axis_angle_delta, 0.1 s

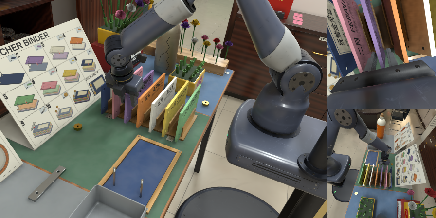R 521 95 90, -1 -34 -94, -100 0 1, 30. Base. Camera 158 784 621, 26 -77 -58, -91 -40 11

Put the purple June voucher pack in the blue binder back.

position: 0.0 0.0 0.1; rotation: -0.44 -0.51 0.74 0.4
